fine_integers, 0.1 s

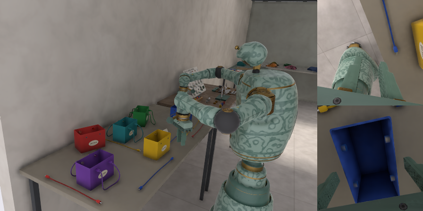R 491 -376 125, 0 0 -100, 26 97 0, 110. L 421 280 151, -2 -1 -100, 62 -79 -1, 29. Base. Camera 335 1365 688, 18 -93 -31, -98 -21 6
49121,-37559,12514,-4083,-31109,-25,10993,42072,27991,15081,-29685,-10247,342,2891,0,0,0

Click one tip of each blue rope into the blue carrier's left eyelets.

48367,-36189,15842,-1068,-31126,-58,10993,44182,31464,13918,-31107,-4304,689,2591,0,-2,-1
